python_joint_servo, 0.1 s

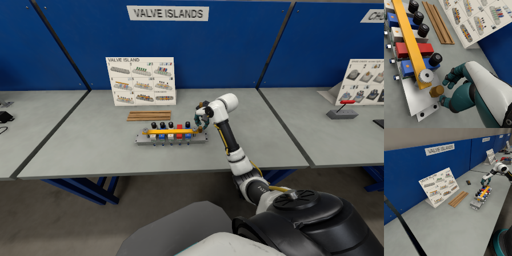R joints 22 21 115 32 -96 -6, 503 -278 63, -1 0 -100, 94 34 0, 22, tips 15 28 124, 24 65 125, 6 64 125, -10 40 66, -21 39 60. Torso joints 332. Base. Head -23 46. Camera 88 -37 571, 61 -27 -74, -39 -92 1
arm.servo_j([0.387, 0.368, 2.001, 0.563, -1.670, -0.108])
arm.gripper.move(0.022)
arm.move_thumb(0.015, 0.028, 0.124)
arm.move_index(0.024, 0.065, 0.125)
arm.move_middle(0.006, 0.064, 0.125)
arm.move_ring(-0.010, 0.040, 0.066)
arm.move_little(-0.021, 0.039, 0.060)
torso.move(0.332)
base.move(0.000, 0.000, 0.000)
head.move(-0.402, 0.795)

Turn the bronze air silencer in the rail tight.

arm.servo_j([0.407, 0.288, 1.995, 0.486, -1.701, -0.137])
arm.gripper.move(0.013)
arm.move_index(0.023, 0.065, 0.125)
arm.move_middle(0.006, 0.067, 0.125)
